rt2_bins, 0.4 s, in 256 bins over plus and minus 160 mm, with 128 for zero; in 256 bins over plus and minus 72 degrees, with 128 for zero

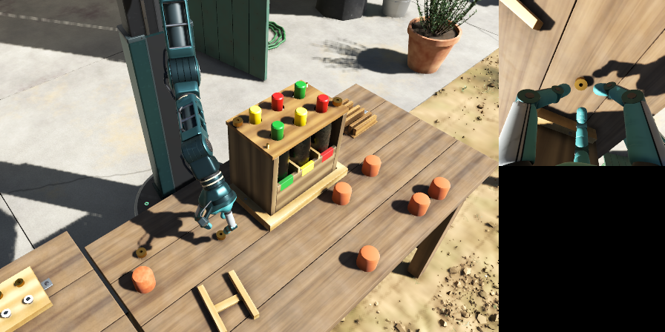R 550 -118 67, 0 0 -100, -98 -19 0, 43, tips 0 -30 152, 26 15 152, -26 15 152. Base. Camera 1212 -408 1037, -60 35 -72, 51 86 0

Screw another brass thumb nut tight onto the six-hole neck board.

0 130 128 106 128 128 128 180 128 128 128 128 128 128 128 128 128 128 128 128
